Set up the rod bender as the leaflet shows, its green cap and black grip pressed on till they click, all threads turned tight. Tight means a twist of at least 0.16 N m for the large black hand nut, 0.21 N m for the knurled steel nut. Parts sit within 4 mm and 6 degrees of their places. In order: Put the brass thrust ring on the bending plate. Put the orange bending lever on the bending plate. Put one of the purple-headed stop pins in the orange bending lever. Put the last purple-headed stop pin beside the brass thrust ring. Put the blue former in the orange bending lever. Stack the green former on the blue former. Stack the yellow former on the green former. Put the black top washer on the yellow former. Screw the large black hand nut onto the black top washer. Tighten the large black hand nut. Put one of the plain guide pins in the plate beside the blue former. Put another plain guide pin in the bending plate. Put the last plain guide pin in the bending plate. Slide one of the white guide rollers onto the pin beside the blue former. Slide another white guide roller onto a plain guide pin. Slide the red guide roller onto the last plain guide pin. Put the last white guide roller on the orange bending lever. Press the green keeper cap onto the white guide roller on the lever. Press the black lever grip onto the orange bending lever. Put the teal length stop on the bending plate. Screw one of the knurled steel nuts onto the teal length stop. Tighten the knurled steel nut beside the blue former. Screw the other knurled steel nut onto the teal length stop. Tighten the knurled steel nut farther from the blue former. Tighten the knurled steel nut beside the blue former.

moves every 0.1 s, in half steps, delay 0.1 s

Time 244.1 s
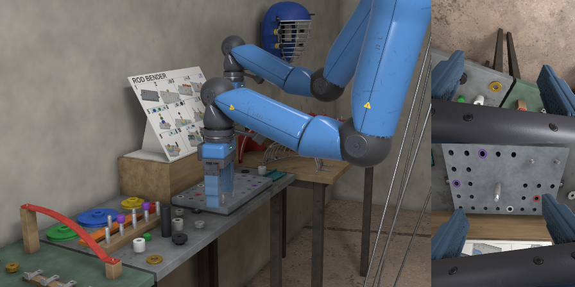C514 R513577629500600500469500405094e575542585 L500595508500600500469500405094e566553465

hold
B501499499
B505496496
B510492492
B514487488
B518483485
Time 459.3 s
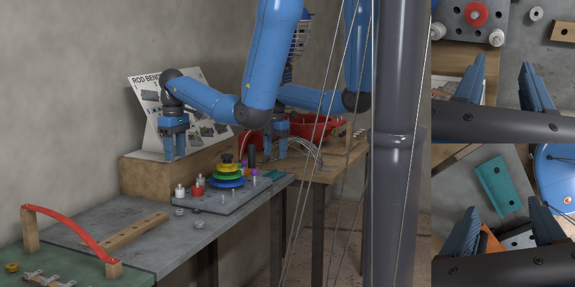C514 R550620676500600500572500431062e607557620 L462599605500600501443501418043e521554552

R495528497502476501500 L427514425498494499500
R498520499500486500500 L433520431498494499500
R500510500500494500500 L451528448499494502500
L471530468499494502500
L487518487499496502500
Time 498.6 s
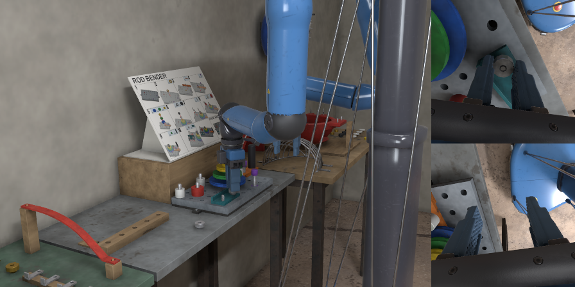C514 R556606643500600500587500450058e630553612 L510625610500600500512500401026e540557536

L500498500500602500500
L500498500500602500500
L500498500500604500500
L500498500500604500500
L500498500500604500500
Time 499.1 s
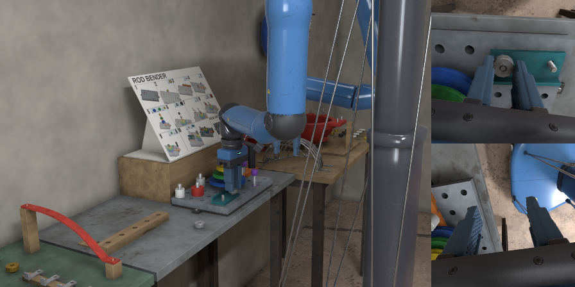C514 R556606643500600500587500450058e630553612 L510625610500600500423500436026e540557536

L500498500500604500500
L500498500500602500500
L500498500500602500500
L500498500500604500500
L500498500500604500500
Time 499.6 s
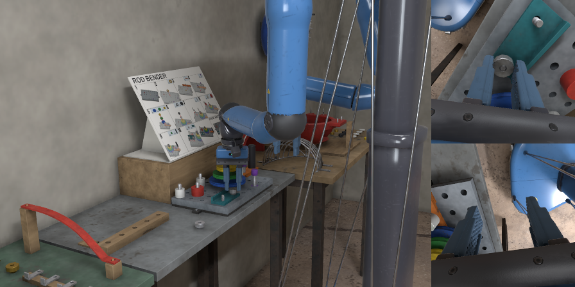C514 R556606643500600500587500450058e630553612 L510625610500600500405500530026e540557536

L500498500500604500500
L500498500500604500500
L500498500500602500500
L500498500500602500500
L500498500500604500500
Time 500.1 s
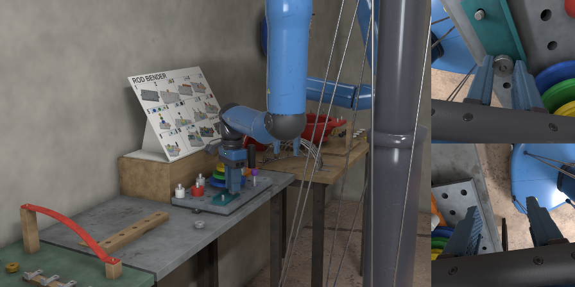C514 R556606643500600500587500450058e630553612 L510625610500600500473500596026e540557536

L500498500500604500500
L500498500500604500500
L500498500500604500500
L500498500500580500500
L500498500500540500500
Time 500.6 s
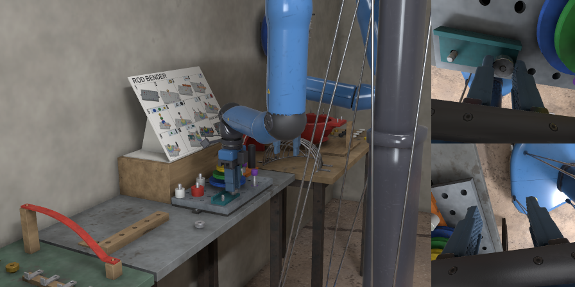C514 R556606643500600500587500450058e630553612 L510625610500600500563500578027e540557536

hold
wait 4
L501500498
hold
hold
L501500498500516500500
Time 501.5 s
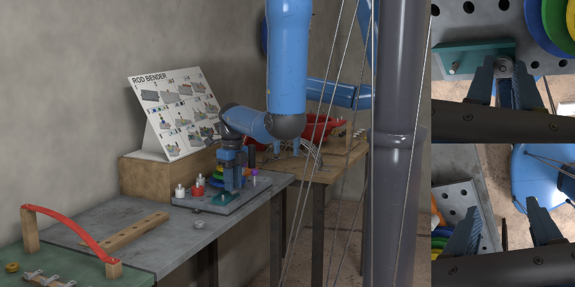C514 R556606643500600500587500450058e630553612 L510625610500600500571500571027e540557536

L501500498500530500500
L501500498500524500500
hold
hold
L500500500498500499510
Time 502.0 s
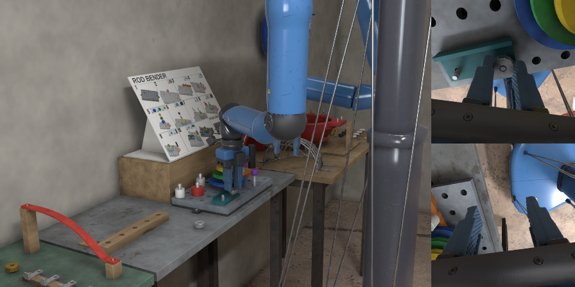C514 R556606643500600500587500450058e630553612 L510625610500600500580500559027e540557536

L500500500498500499507
hold
hold
hold
hold
L500500500500492500500
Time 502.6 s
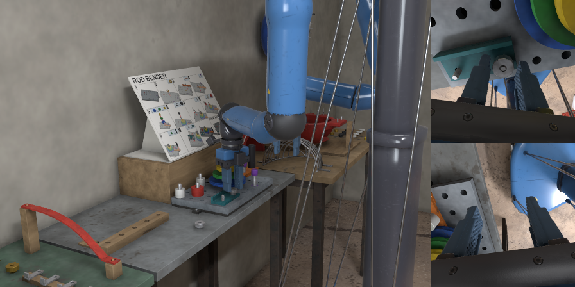C514 R556606643500600500587500450058e630553612 L510625610500600500580500559034e540557536

L500500500500456500500
L500498500500418500500
L500498500500402500500
L501500498500398500500
L501500498500398500500
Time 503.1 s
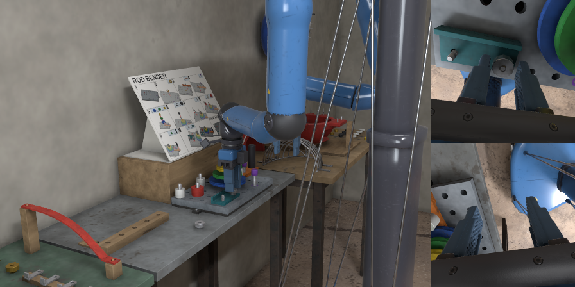C514 R556606643500600500587500450058e630553612 L510625610500600500530500595034e540557536

L500500500500400500500
L500500500500398500500
L500500500500404500500
L500498500500442500500
L500498500500482500500
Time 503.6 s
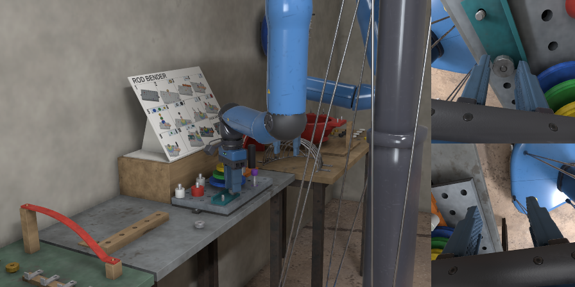C514 R556606643500600500587500450058e630553612 L510625610500600500443500582034e540557536

L500500500
L500500500500500500467
hold
hold
hold
hold
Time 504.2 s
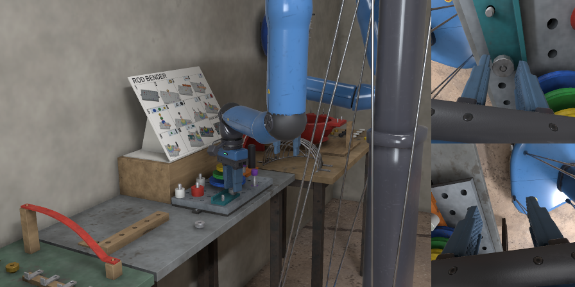C514 R556606643500600500587500450058e630553612 L510625610500600500440500580027e540557536

hold
L500500500500502500500
L500500500500516500500
L500500500500528500500
L500500500500520500500
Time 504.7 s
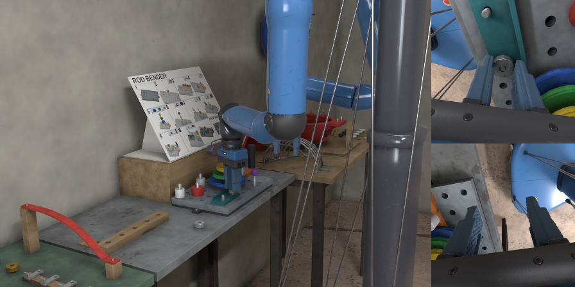C514 R556606643500600500587500450058e630553612 L510625610500600500450500586026e540557536

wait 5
L502502501
hold
hold
L502502501500522500500
L502502501500542500500
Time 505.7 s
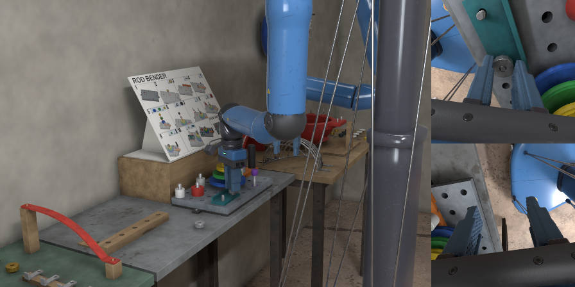C514 R556606642500600500587500450058e630553612 L510625610500600500454500589026e540557536

L500502500500532500500
L500502500500516500500
hold
hold
L500502500500502500512
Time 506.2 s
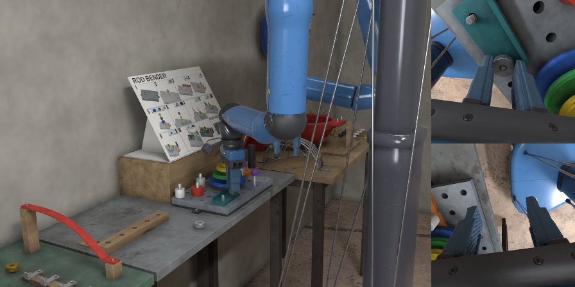C514 R556606643500600500587500450058e630553612 L510625610500600500470500596026e540557536

hold
hold
hold
hold
hold
L500492500
